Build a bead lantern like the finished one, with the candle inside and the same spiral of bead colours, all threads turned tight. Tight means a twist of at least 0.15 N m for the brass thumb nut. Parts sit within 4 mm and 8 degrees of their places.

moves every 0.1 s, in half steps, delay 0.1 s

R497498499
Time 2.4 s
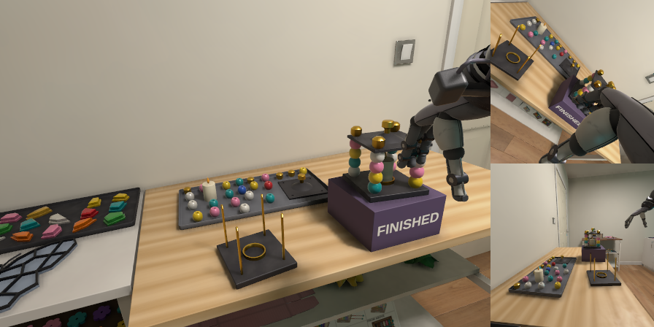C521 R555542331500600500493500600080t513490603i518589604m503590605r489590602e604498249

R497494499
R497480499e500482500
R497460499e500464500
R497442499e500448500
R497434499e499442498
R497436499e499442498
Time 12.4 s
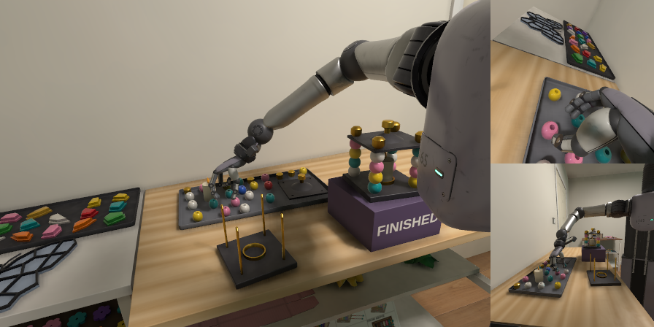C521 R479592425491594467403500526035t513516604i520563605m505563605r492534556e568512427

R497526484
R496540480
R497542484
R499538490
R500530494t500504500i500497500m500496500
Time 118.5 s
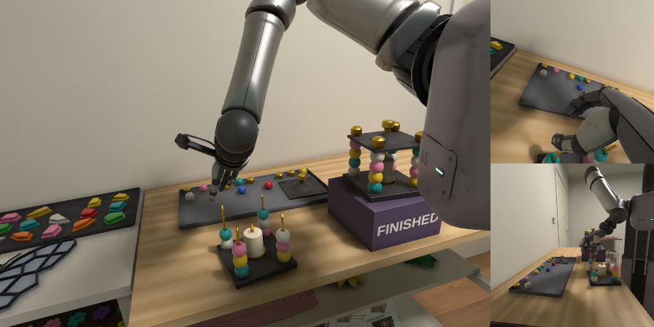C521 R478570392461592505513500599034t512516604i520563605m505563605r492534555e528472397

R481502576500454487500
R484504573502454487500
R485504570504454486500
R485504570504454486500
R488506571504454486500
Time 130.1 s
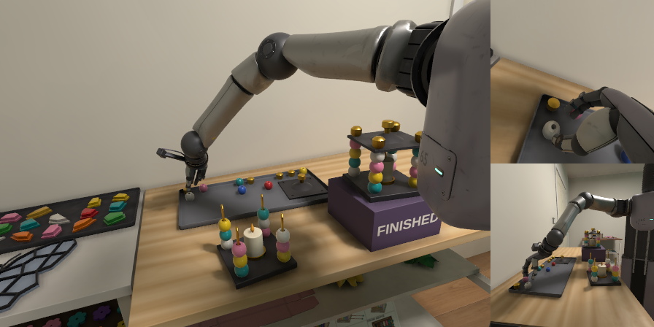C521 R450594449467594506517500598034t512516604i520563606m505563605r492534555e517507403

R490542501
R494538500
R499530496t500504500i500495500m500496500
R501518497t500505500i500494500m500495500
R501510497i500494500
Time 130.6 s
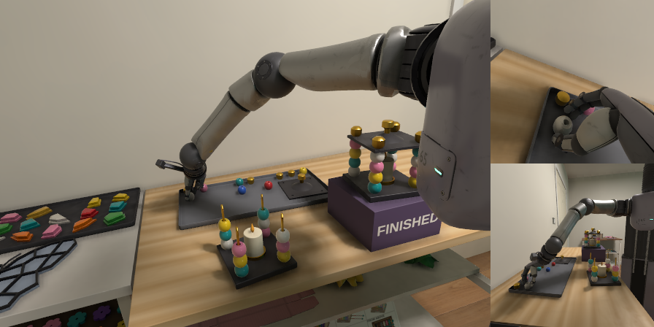C521 R449601449467594506517500598031t512518604i520561606m505561605r492534555e515514401

Rt500504500i500495500m500495500
R501494497t500504500m500495500
R501470497t500502500m500499500
R504442494t501507498i499496498m500499499r500500499
R510412480t501513497i499493498m500497498r500500497
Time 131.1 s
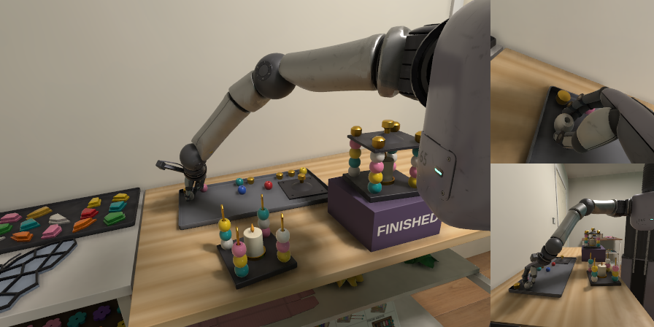C521 R449598449467594506517500598023t512521605i520556606m505556605r492534555e516512401

R520394460t501514496m500495498
R531392435500498500500t501514496i499491498m500494498
R542400417r500500498
R551416399500496500500t502513497r500500498
R554430389500496500500r500500498
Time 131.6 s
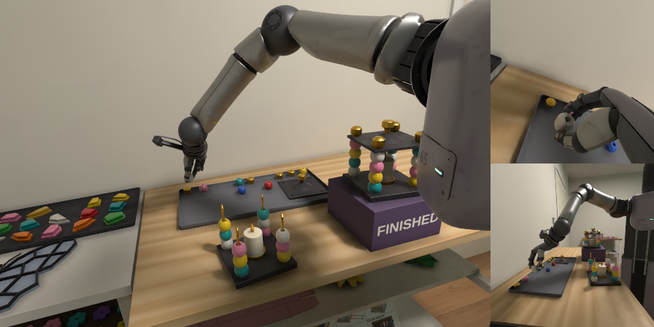C521 R455579437466594506516500599021t512523604i521556606m506556604r492534551e522489403

R558442384500496500500
R559452379500496500500r500500498
R560460377500496500500
R562466374499496498500
R561472372499496498500t502514496r500501498
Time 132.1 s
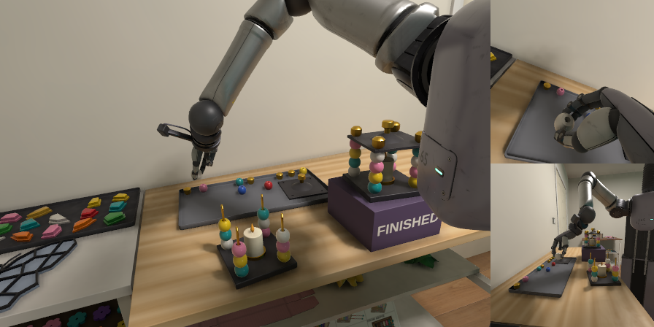C521 R466569413466594505513499599021t512522604i521556606m506555604r492534549e528474399

R561478372499496498500
R561484372500496500500
R561488372500496500500
R563492372500496500500r500501500
R563496372499496498500
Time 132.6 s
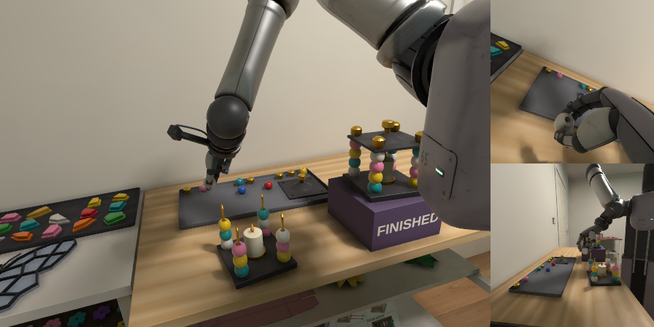C521 R478566387465594504511499599021t512522604i521556606m506555604r492535547e527467390

R562502374
R560510377
R550518397500498500500
R539524420
R524520452
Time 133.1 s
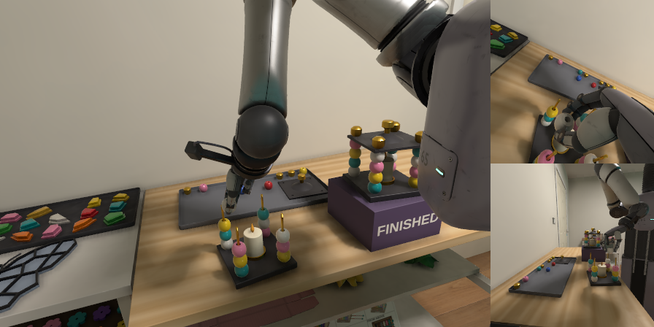C521 R489568364466594504509499600020t512522604i521556606m506555604r492536547e519467377

hold
R506504492
R501500497497500499500
hold
R499498498
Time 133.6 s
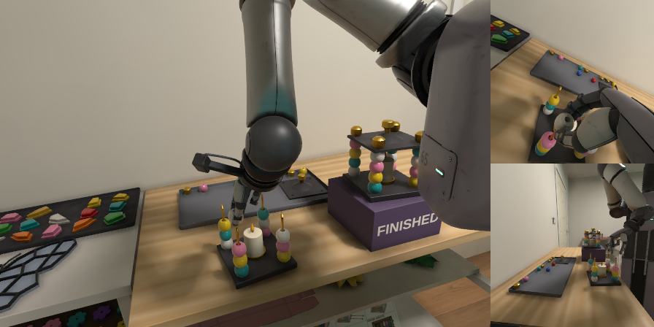C521 R491569361466594503509500600020t512522604i521556606m506555604r492536547e517468375

hold
R499502498
R499508496
R499516496
R499522498
R501532497
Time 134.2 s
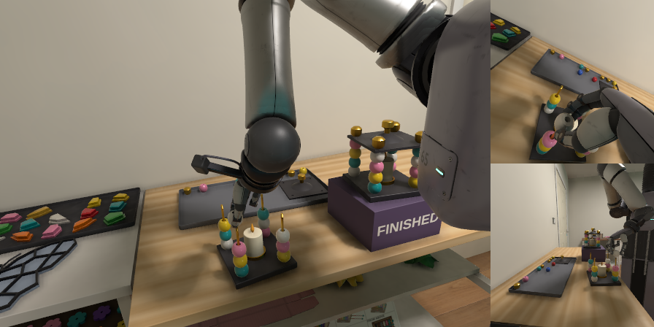C521 R491571361466594503509500600020t512522604i521556606m506555604r492536547e516470375

R502540499
R501544497
R499544498
R501536497t502507499i499495499m500498500
R502524499t500499500i500499500m500499500
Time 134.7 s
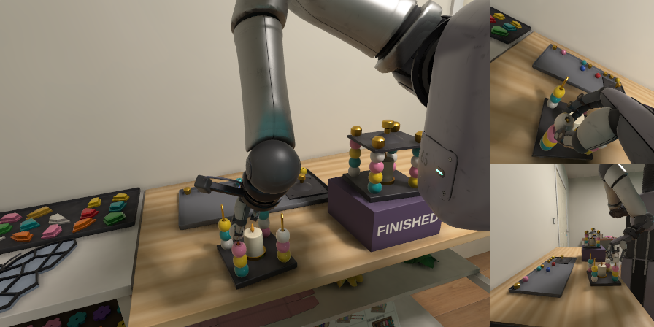C521 R491579361466594503509500600021t512522604i521556606m506556605r492536547e511476372

Rt500498500i500501500m500501500
Rt500498500i500503500m500503500
R499500498t500497500i500504500m500504500
Rt500495500i500507500m500506500r500499502
Rt500496500i499505500r500499504
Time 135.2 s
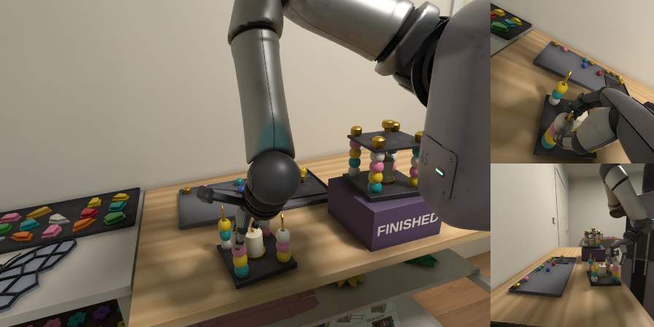C521 R491582361466594503509500600028t512519605i521559606m506559605r492536547e510478372

Rr500498505
Rr500499505
Rr500500504e501490478
Rr500500503e503478453
Re508468430
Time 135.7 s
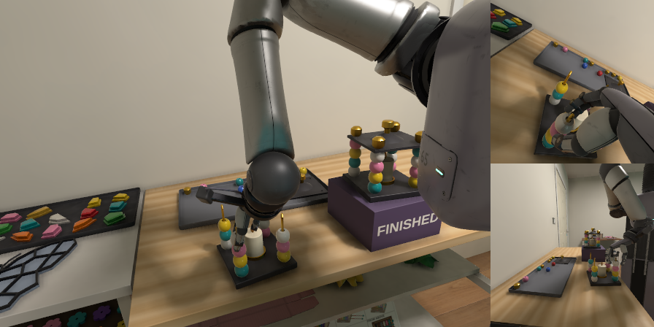C521 R491582361466594503509500600035t512516605i520564606m506563605r492534554e510477371

Re512466420
R501478497
R502452499e536448475
R497420511
R492396526500498500500
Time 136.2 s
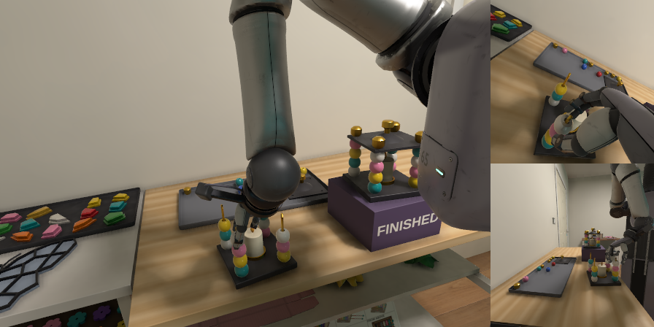C521 R491577361466594503509500600035t512515605i520564606m506563605r492534555e516467360

R485394549501488497500
R476404573501474491500
R469428592500464487500
R466448600501458485500
R467466597501456485500
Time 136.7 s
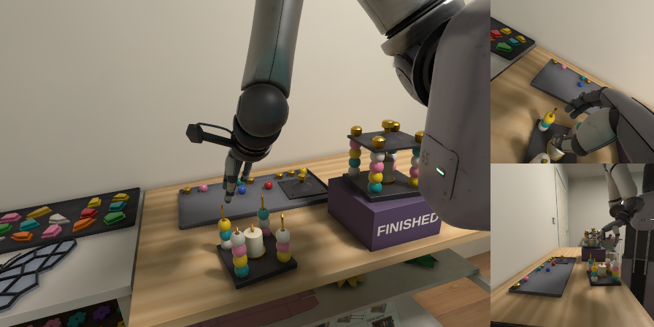C521 R486559374470595498495500600035t512515605i520564606m506563605r492534555e534454376

R466476594504454486500
R469486590506454485500
R470490588506454487500
R471496583508454487500
R470500582508454487500e511506522
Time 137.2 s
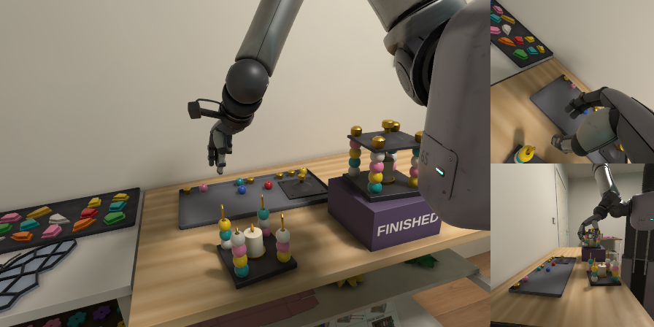C521 R480555393482598492464500593035t512515605i520564606m506563605r492534555e543454388

R471502579508454487500
R471504577510456486500
R472506575511456488500
R474510574511456488500
R474512574511454490500
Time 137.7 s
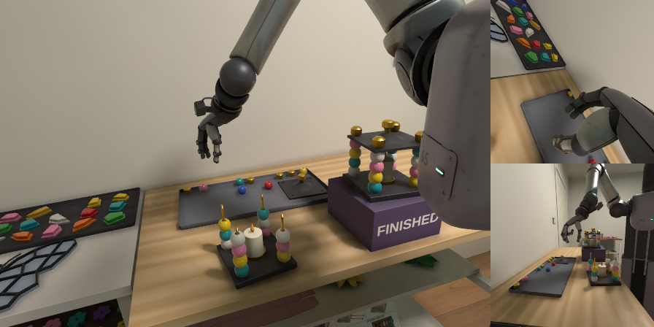C521 R475556409493600494436500577035t512515605i520564606m506563605r492534555e542457391

R474514574511454490500
R473516572512454492500
R473518572514454491500
R473522572515456493500
R473524572515456493500
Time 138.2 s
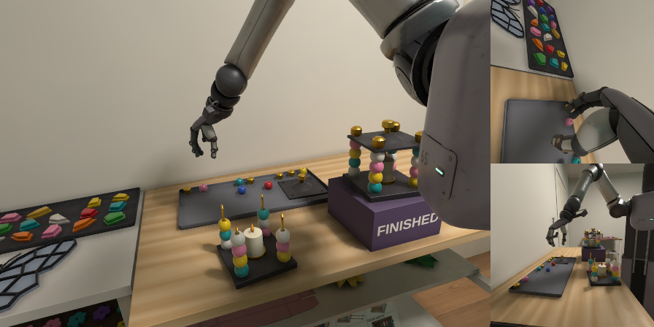C521 R469560425501600502415500553035t512515605i520564606m506563605r492534555e534462391

R474528574515456495500
R475532576515454495500
R475536576515454495500e472568543
R473542578516454497500e473578545
R474552580515456499500
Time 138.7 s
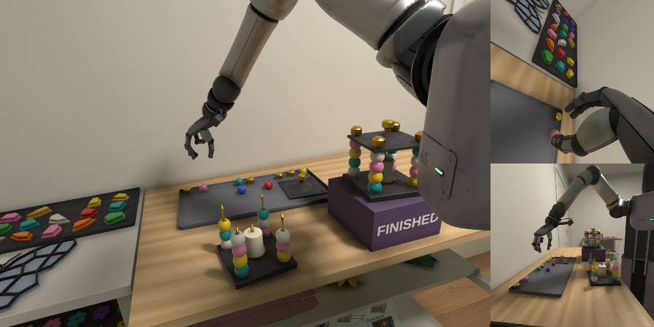C521 R464567441503599513403500523035t512515605i520564606m506563605r492534555e526474397

R474562580515456499500
R476578580515460499500
R478592573513466500500
R483594558509476501500
R491586537
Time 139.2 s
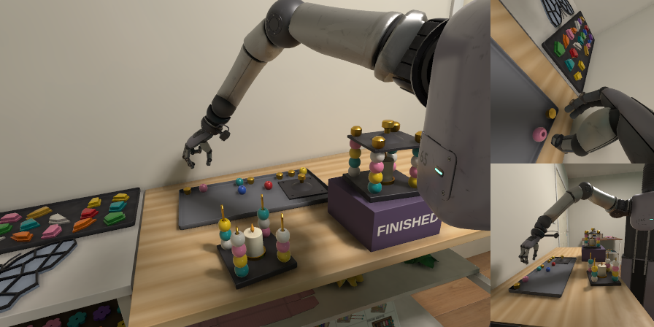C521 R458582457499598522400501494035t512515605i520564606m506563605r492534555e522499407

R497560518
hold
R500510500
hold
hold
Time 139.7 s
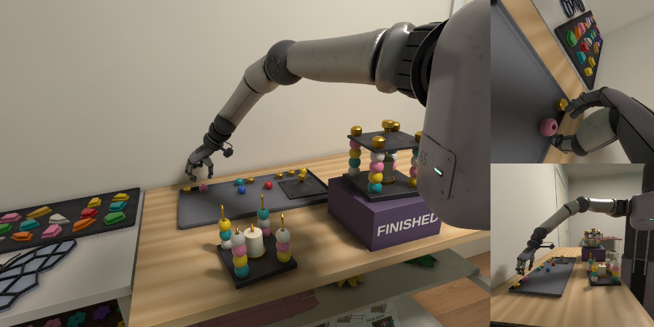C521 R458592461498597523400500491035t512515605i520564606m506563605r492534555e522509408

hold
R499512503
R498526507503502501500
R497538509
R498542507
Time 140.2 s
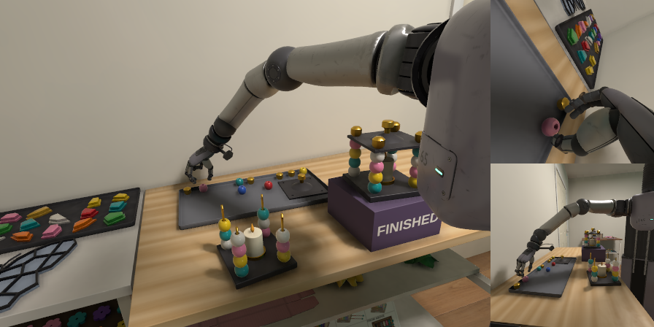C521 R457595462498597524400500491035t512515605i520564606m506563605r492534555e522514408

R499536503
R500530500t500504500i500494499m500496500
R501518497t500505500
R501510497t500505500i500494500m500496501
R501502497t500505500i500496500m500496500
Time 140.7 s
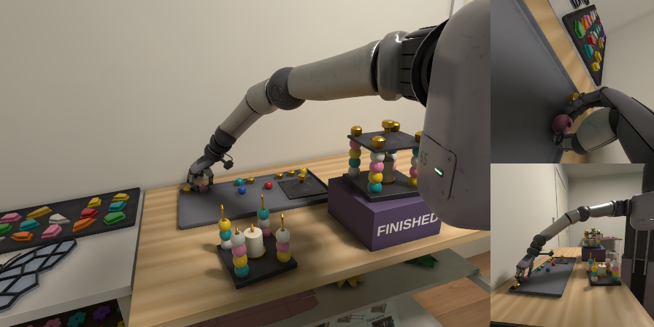C521 R457601463498597524400500492027t512519605i520559605m506560605r492534555e522522407

R501494497t500504500i500496500m500495500
R501470497t500501500i500499500m500499500
R503450497t501506498i500498499m499498499
R503452497t501512497i499495499m499496498r500500498
Rt502514496i499493498m499494497
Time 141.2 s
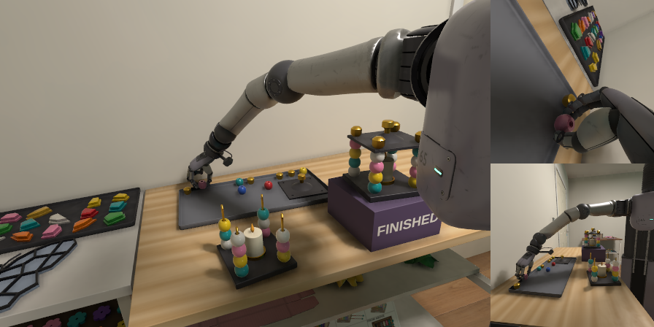C521 R457596463497597524400499491022t513522604i520556605m505557605r492534555e522515408

Rt501513497r500500497
Ri499492498m500493498
Ri499493498r500500498
Rr500500498
Rt501513496r500500498
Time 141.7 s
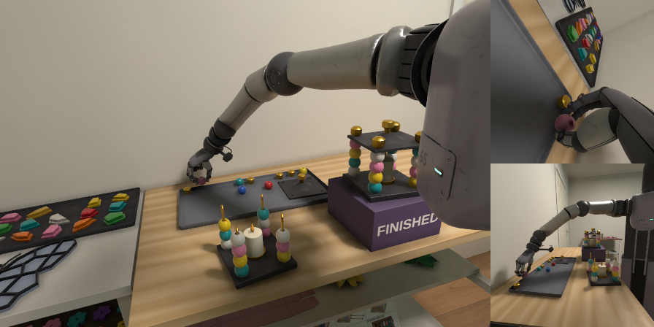C521 R457595463498597524400500492021t513522604i520555605m505556605r492534551e522514408

hold
R501496497r500500498
hold
hold
Rr500501499
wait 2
R506458481r500501499e499438496
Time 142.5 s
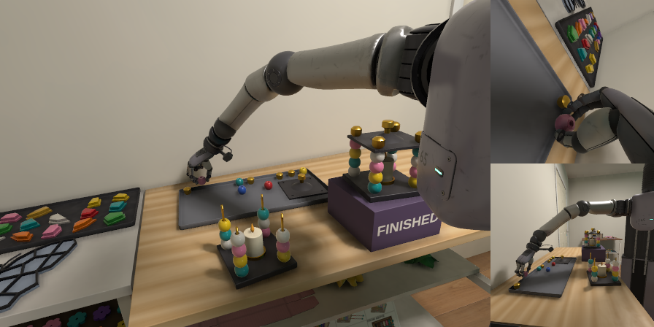C521 R457595463498597524400500492020t513523604i520555605m505556605r492535548e522514408

R513420462e504384494
R520396434
R530400412
R535414396
R538428384
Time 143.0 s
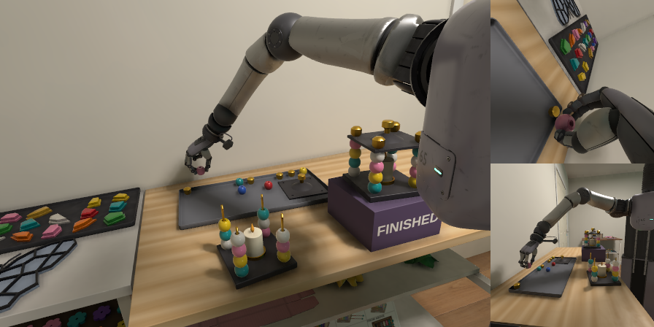C521 R460580453497597525400499492020t513523604i520555605m505556605r492535547e527487407

R539442377
R542452372
R543462370t500513496r500501499
R543468368
R542474366e578496533
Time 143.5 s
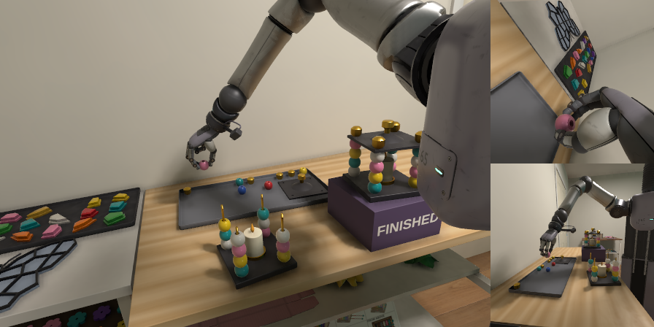C521 R468569428497597525400499492020t512523604i520555605m505556605r492536547e544473409

R540478365e565506531
R540484365e546514525
R540490367e525514517
R541498369e506514511
R540504373e487514504
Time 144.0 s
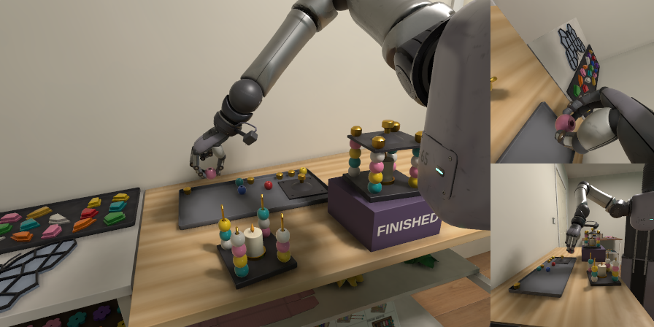C521 R475566404498597525400500492020t511523604i520555605m505556605r492536547e553475414

R534512392e473518502
R525518416
R515516449
R508510474
hold
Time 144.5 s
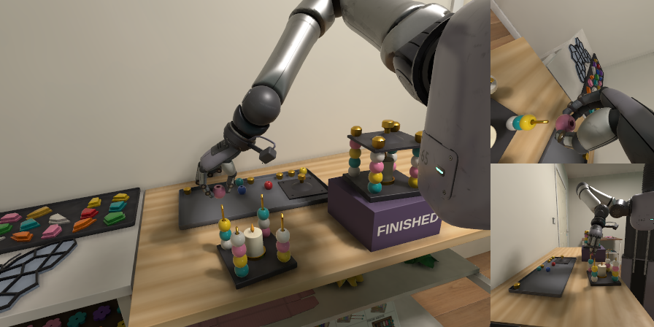C521 R481568384498597525400500492020t511523604i520555605m505556605r492536547e549478414

hold
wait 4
R499500498
R499502498
hold
R499500498
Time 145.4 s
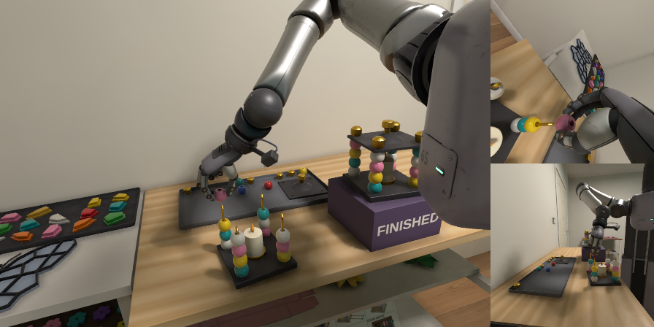C521 R481569383498597524400500491020t511523604i520555605m505556605r492536547e548478415

hold
hold
R501506497
R501512497
R501520497
R501526497
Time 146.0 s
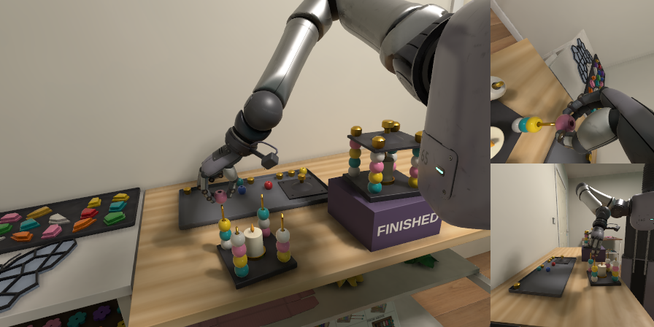C521 R482571383498597524400500492020t511523604i520555605m505556605r492536547e547479415

R501536497
R501542497t502513497i498492498m501494498
R499546498
R499542498t502510498i499494499m500495499
R499530498t500504499i500498499m499498499
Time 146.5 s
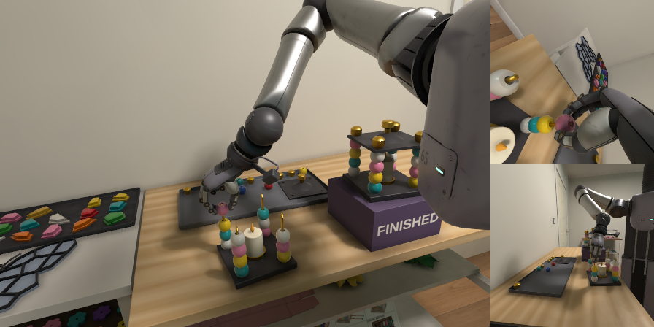C521 R482579383498597524400500491021t512522604i519555605m506556605r492536547e542485416

R501516497t499500500i501501500m499501500
R501506497t499498500i500502500m500502500
Rt499497500i500504500m500504500
Rt500496500i500504500m500504500
Rt501496500i500505500m500504500r500499504
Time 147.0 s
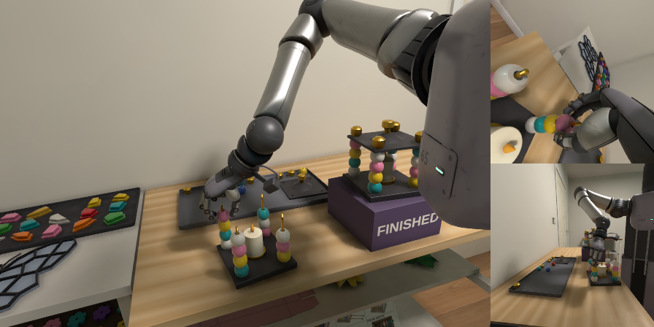C521 R482581383498597524400500492028t511519604i520559605m505560605r492536547e541487416

Rr500497505
Rt501498500r500498506
R501484497i500501500r500499505e511496503
R499460498r500500504
R502442518500502500500
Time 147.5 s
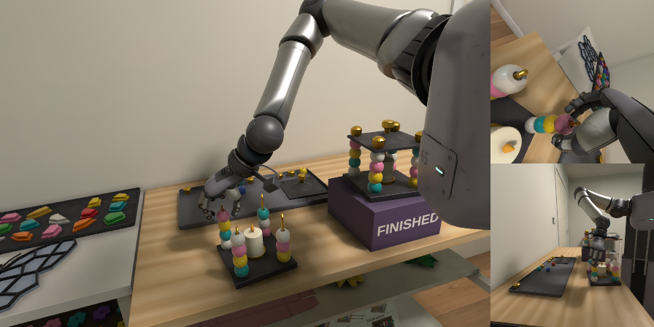C521 R482579383498597524400500491034t512516604i520563605m505563605r492534554e543486416

R504438556500506500500
R506452595497514499500
R508470620494526500500e581486515
R506486627492536501500e566500516
R507496622490542501500e551508513
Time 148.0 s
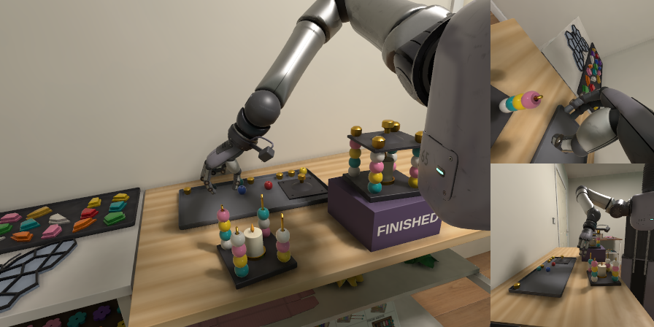C521 R483571400500598522400500503034t512516604i520563605m505563605r492534555e557480418

R505502616490546501500e535510511
R505504612490546501500e524510509
R506506608491548503500e515512508
R507508603491548503500e513514508
R506510601491546503500e507518508
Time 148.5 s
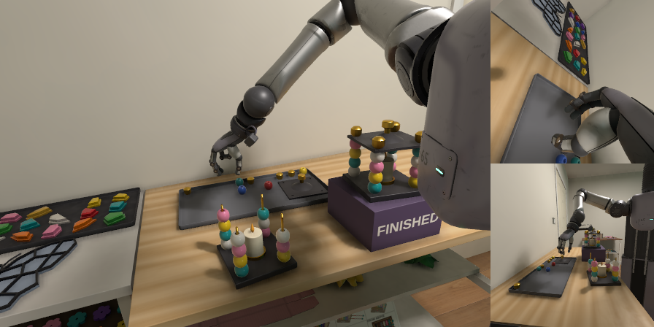C521 R484572423504599513406500535034t512516604i520563605m505563605r492534555e563482420

R505512599491546505500
R506516601493546504500
R507518603494546506500
R507522605494546506500e491532511
R507528611492546507500e487538513
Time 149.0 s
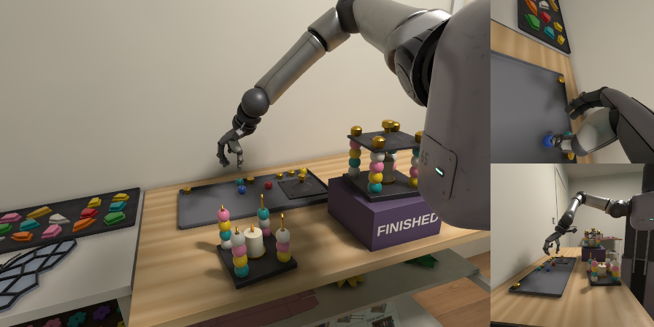C521 R485576444504600505423500563034t512516604i520563605m505563605r492534555e562487422

R509538615494544506500e478544511
R509548617494540506500
R509556602497532505500
R506560576
R502550546
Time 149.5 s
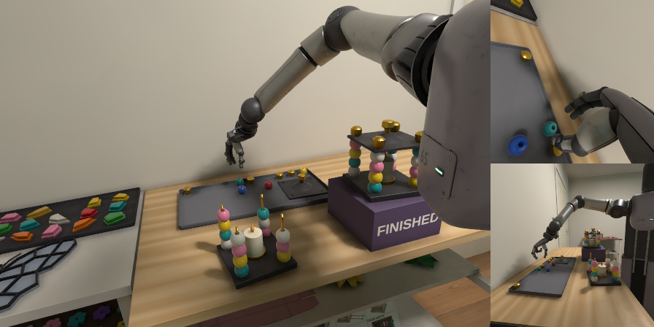C521 R487584465501600500441501581034t512516604i520563605m505563605r492534555e557494423

R501530521501502502500
R500512506
hold
hold
hold
R501514497
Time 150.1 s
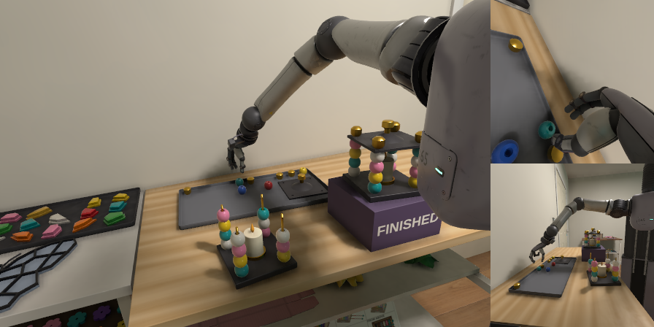C521 R487590469500600500442500582034t512516604i520563605m505563605r492534555e553498423

R502530499
R502542499
R502544499
R501538497
R501532497
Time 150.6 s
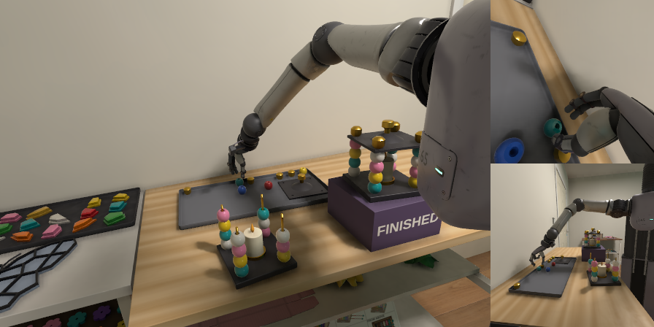C521 R487597469500600500442500582034t512516604i520563605m505563605r492534555e549502423

hold
hold
R501502497
Rt500504500i500496500m501496500
Rt500505500i500495500m501495500
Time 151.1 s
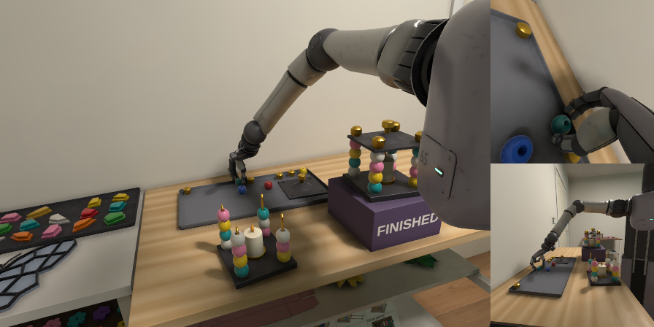C521 R487600469500600500442500582034t512516604i520563605m505563605r492534555e548504423

Ri500495500m500495500
Rt500504500i500495500m500495500
Rt500504500i500496500
hold
Ri500499499m500499499
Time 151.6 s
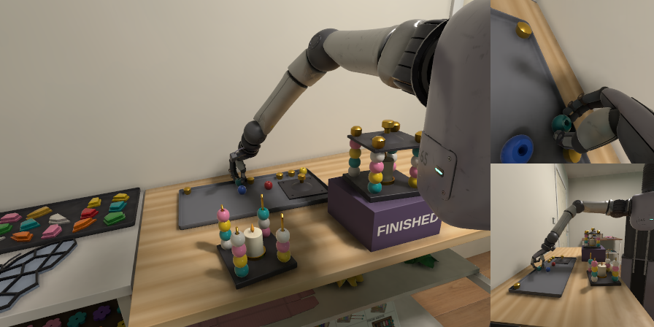C521 R487600469500600500442500582022t513521605i520556606m505556606r492534555e548504423

Rt501507498i499497499m500497498r500500498
Rt501509498i499496499m500496498
R499494498i499495499m500496499r500500497
R501492497t500505499i500496499m500497500
R502494493500502500500r500500498
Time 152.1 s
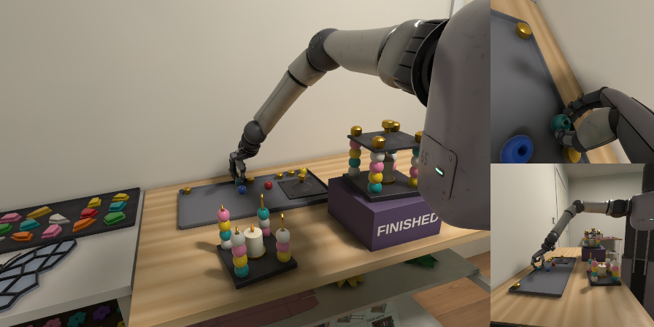C521 R487600469500600500442500582018t513524604i520555605m506554604r492534553e548504423

R504496488t500504499i500496499r500500498
R504498482t500504499m500497499
R504498480r500501498
R504498480t501505499
R504500482i499498500
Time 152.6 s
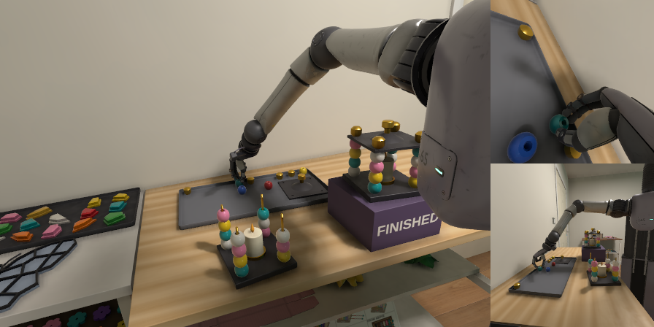C521 R488599467500600500443500582015t512525604i520553604m506553605r492534550e550503423

R504502486
R501504491t500503499
Rt500501500i500499500m500499500
Rt500499500i501501500m500501500
R501504497t500498500i501502500m500502500
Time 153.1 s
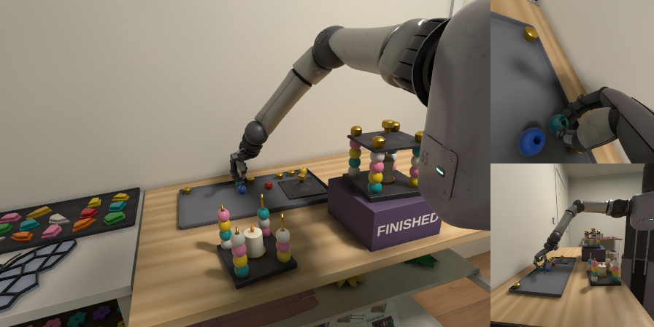C521 R488599465500600500443500582016t512525604i520553605m506553605r492535549e551503424

Rt500497500i500504500m500504500
Rt500496500i500504500m500505500
Rt500492500i500508500m500508500r500499503
Ri500507500r500499504
Rt500496500i500504500r500499505
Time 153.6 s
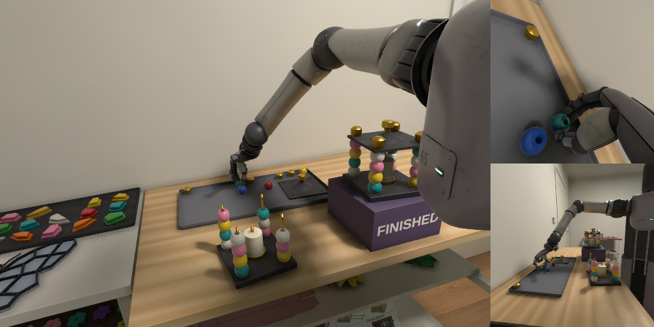C521 R488600465500600500443500582029t512518604i520561605m506560605r492534551e551503424

hold
Rr500500502
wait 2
R497504497
R497510497501498502500t501503500i500496500m500497500
R497510497t501504500m500496500
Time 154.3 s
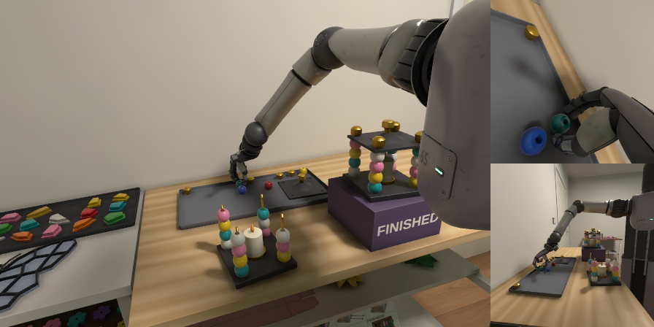C521 R488600465500600500443500582035t512516604i520563605m506563605r492534555e551504424

Ri500496500m500496500
Rt500503500i500496500m500496500
R499494498t500503500i500496500m500496500
R501470496i500496500m500496500
R501450496t500503500e527474504
